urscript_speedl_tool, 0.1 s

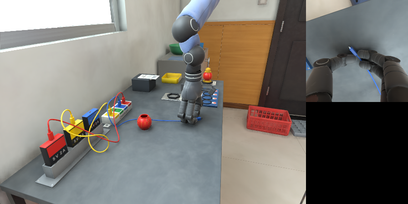R 150 393 694, 4 100 4, -59 5 -80, 3, tips 0 -12 159, 15 10 160, -15 16 159. Base. Camera 397, -1 40 91, 100 3 0

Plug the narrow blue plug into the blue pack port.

speedl(in_tool([0.000, 0.000, 0.000, 0.00, 0.00, 0.00]), a=5)
rq_move(254)
set_thumb([0.000, 0.067, -0.054])
set_index([0.000, -0.058, -0.037])
set_middle([0.000, -0.058, -0.033])
set_base([0.000, 0.000, 0.00])
